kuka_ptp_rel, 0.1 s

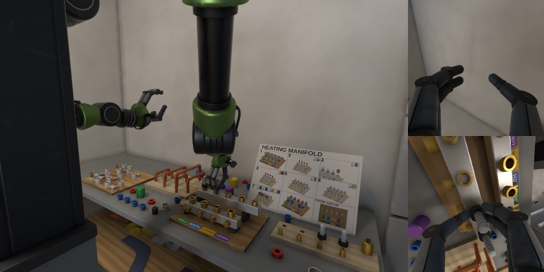R joints -32 23 64 -21 -67 -132, 549 54 116, -20 4 -98, -96 19 20, 18, tips 0 -17 144, 12 17 146, -12 18 146. L joints 0 -50 142 1 -15 -2, 395 222 479, 89 0 47, 47 0 -89, 44, tips 0 31 145, 12 -30 147, -12 -30 147. Torso joints 840. Base. Camera -195 -395 481, 81 56 -17, 57 -82 0

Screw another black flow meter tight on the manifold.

R: PTP_REL {A1 -0.09, A2 0.90, A3 -1.42, A4 -0.86, A5 -5.08, A6 10.68}
R: GRIP(2.6)
R: SET_thumb({thumb_x 0.0, thumb_y 0.5, thumb_z -1.3})
R: SET_index({index_x 0.0, index_y -1.2, index_z -1.0})
L: PTP_REL {A1 0.09, A2 0.02, A3 -0.01, A4 0.33, A5 -0.01, A6 -0.33}
L: GRIP(44.5)
